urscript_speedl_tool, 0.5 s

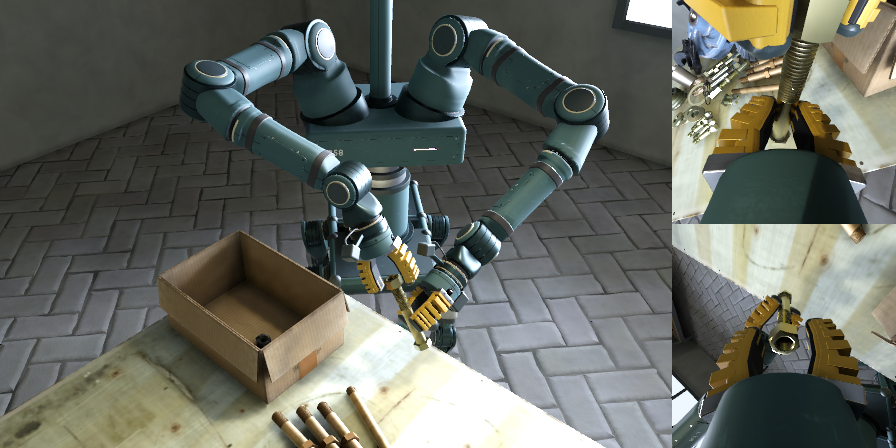R 83 738 886, 40 87 -30, -87 46 18, 46. L 120 812 862, -67 41 -62, -43 47 78, 16. Camera 933, -2 57 82, 100 3 0

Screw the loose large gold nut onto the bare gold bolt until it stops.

speedl(in_tool([0.000, 0.001, 0.000, -0.01, 0.00, -0.04]), a=5) # right
rq_move(190) # right
speedl(in_tool([0.000, 0.000, 0.000, 0.00, 0.00, 0.00]), a=5) # left
rq_move(234) # left
